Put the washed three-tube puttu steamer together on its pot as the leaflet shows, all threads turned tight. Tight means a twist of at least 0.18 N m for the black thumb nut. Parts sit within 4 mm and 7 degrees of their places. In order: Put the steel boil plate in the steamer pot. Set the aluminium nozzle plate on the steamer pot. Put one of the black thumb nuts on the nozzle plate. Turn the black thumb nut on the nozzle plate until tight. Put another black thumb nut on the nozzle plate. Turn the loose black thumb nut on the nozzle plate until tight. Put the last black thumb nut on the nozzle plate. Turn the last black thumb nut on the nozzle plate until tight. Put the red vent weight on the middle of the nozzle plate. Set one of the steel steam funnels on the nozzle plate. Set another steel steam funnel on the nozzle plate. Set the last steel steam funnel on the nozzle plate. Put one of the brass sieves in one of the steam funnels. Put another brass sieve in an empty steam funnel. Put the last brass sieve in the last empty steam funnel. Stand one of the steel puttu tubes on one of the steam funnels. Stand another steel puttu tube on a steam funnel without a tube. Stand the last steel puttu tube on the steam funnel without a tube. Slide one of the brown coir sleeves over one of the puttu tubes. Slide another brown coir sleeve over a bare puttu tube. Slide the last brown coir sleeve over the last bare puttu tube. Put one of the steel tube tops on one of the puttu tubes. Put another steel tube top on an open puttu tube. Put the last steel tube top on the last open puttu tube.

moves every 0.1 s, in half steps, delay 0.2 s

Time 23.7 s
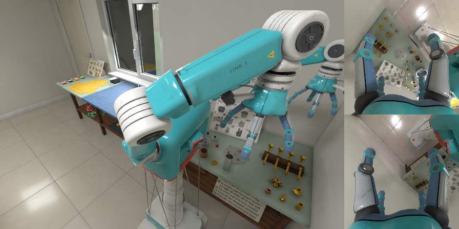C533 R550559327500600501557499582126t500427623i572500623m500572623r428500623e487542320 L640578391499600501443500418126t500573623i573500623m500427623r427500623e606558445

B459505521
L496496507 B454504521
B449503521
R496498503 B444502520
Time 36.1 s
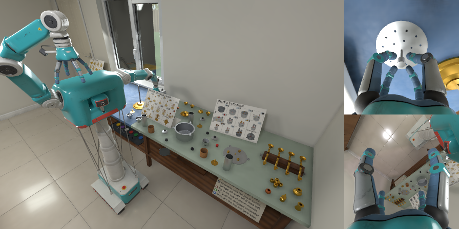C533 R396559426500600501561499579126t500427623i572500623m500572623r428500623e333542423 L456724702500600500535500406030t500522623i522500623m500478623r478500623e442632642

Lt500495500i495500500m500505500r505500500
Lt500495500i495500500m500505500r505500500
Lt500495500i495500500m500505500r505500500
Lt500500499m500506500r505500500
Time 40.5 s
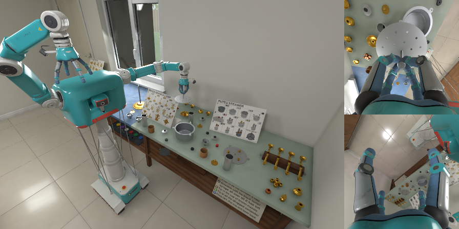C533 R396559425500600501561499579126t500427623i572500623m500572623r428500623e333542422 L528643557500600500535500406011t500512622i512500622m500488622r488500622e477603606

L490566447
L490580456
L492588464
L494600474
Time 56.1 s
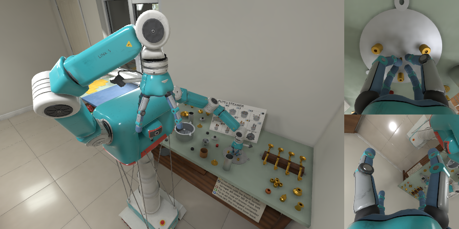C533 R495559346501600501562499578126t500427623i572500623m500572623r428500623e433542344 L629734473501600499535499406022t500518623i507500616m500482623r482500623e577646510

L490530501t500495500i511500510m500506500r505500500
L487528500t500495500i512500511m500505500r503500500
Lt500495500m500505500r500500499
Lt500495500m500506500r500500499
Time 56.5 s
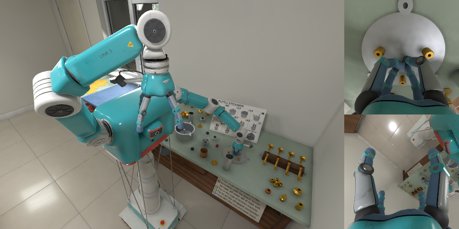C533 R495559346501600501562499578126t500427623i572500623m500572623r428500623e433542344 L631735473502600499536499407009t500511623i501500612m500489623r487500624e577647509

Lt500498500m500506500
Lt500501500m500501500
Lt500498499i517500512m500503498r502500499
Lt500493497i512500510m500509495r508500497
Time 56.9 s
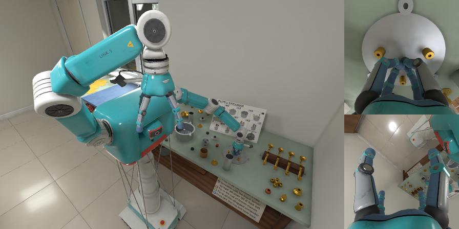C533 R495559346501600501562499578126t500427623i572500623m500572623r428500623e433542344 L631736474502600499536498407001t500508624i500500611m500493624r485500624e577647509

L485524499t500489495i507500508m500516491r514500493
L485512499t500487493i504500507m500519488r517500491
L485496499501502503500
L491468500502510501500r516500491
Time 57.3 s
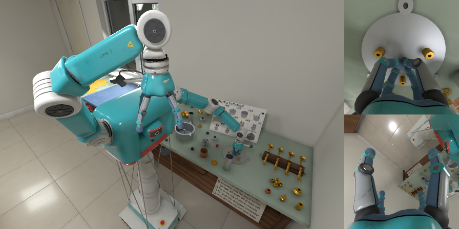C533 R495559346501600501562499578126t500427623i572500623m500572623r428500623e433542344 L631736473501600499536499407000t500507624i500500611m500494624r487500623e577647509

L498436499502520501500i505500506
L503404499500538500500t500488492i505500505
L500392500500554500500
L500400500500548500500
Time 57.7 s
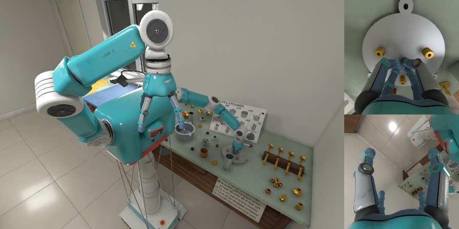C533 R496559346500600501562499578126t500427623i572500623m500572623r428500623e433542344 L629730473500600500528500404000t500507624i499500612m500495624r487500623e578642513

L501418498501532503500
L501440498501516503500
L500460500500506500500
L497478501t500488493i504500504m499517489
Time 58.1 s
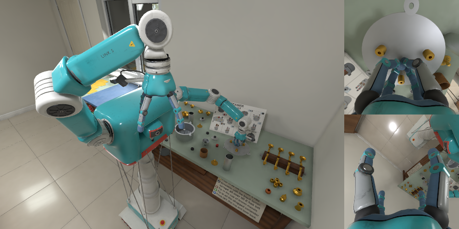C533 R496559346500600501562499578126t500427623i572500623m500572623r428500623e433542344 L629710473499600501495501400000t500506623i498500612m500495623r487500623e580631520

hold
hold
L500496500
R497496501
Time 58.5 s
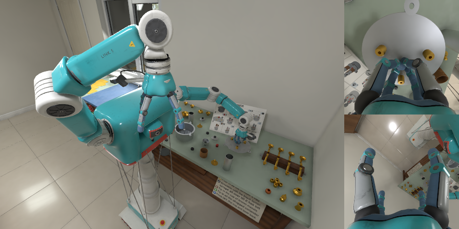C533 R496559346500600501562499578126t500427623i572500623m500572623r428500623e433542344 L629705473500600501492501400000t500506623i498500612m500495623r487500623e580628521

R497488501e497486505 L499486502e500492500
R496472503e497470505 L499468502m499516489e500478500
R496456503e501460503 L497452501i503500503m499516489e499464502
R497448501e504458502 L497446501m499516489e499458502
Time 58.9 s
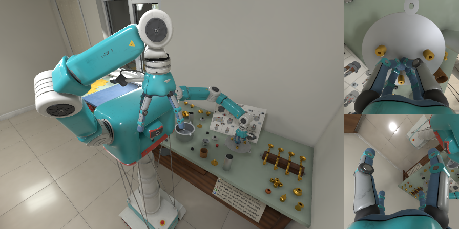C533 R496558346500600501562499578126t500427623i572500623m500572623r428500623e433541345 L629704473499600501492501400000t500506623i498500612m500495623r487500623e580628521

R498448499e503456504 L500446500m498516489e499458502
R497454501e500458500 L499452502m498516489e500460500
R497466501e496460495 L497464501t499489493i506500505m498516490e499466497
R497482501e494474494 L497478501m498516490e499480497
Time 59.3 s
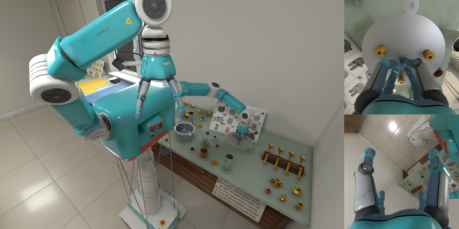C533 R496548346500600501562499578126t500427623i572500623m500572623r428500623e434532346 L629694473500600501492501400000t500506623i498500612m500495623r487500623e580619521

Lm498516490
Li505500505m498516489
Lm498516489
Lm498516490
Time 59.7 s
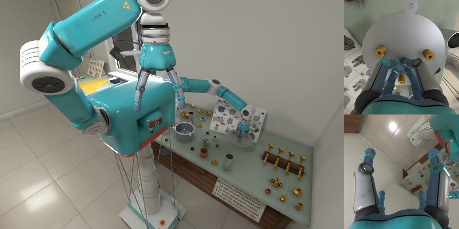C533 R496544346500600501562499578126t500427623i572500623m500572623r428500623e433526345 L629689473499600501492501400000t500506623i499500612m500495624r487500623e579614521

Lm498516490
Lm498516490 B496500500
Lm498516490 B488500500
Lm498516490 B479500500
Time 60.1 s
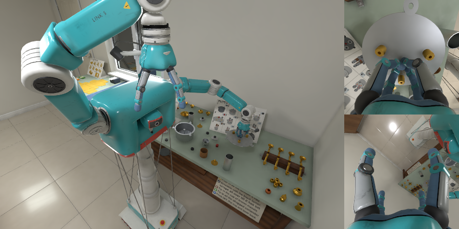C533 R496544346500600501562499578126t500427623i572500623m500572623r428500623e433526345 L629689473499600501492501400000t500506623i498500612m500495624r487500623e579614521

Lm498516490 B469500501
Lm498516490 B460500501
Lm498516490 B452500501
Lm498516490 B446500501
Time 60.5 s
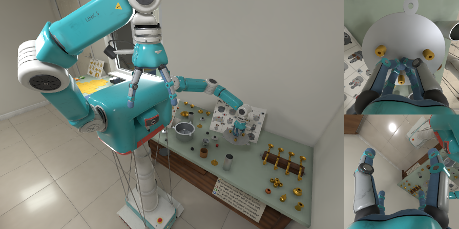C533 R489544351500600501562499578126t500427623i572500623m500572623r428500623e426526351 L622690479499600501492501400000t500506623i498500612m500495624r487500623e572614527

Lm498516490 B440500502
Lm498516489r517501490 B436500502
Lm498516489r517501490 B433500502
Lm498516489r517501490 B433500502
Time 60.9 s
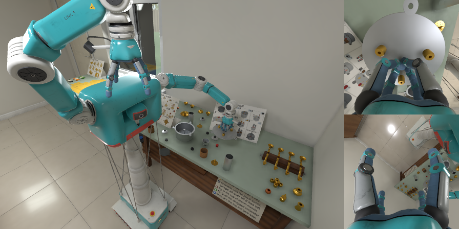C533 R471544366500600501562499579126t500427623i572500623m500572623r428500623e408526365 L604690493499600501492501400000t500506623i498500612m500495624r487500623e554614541

Lm498516490r517501490 B433500502
Lm498516490r517501490 B436499503
L498496499m498516490r517501490 B440499502
Lm498516490r517501490 B445500500
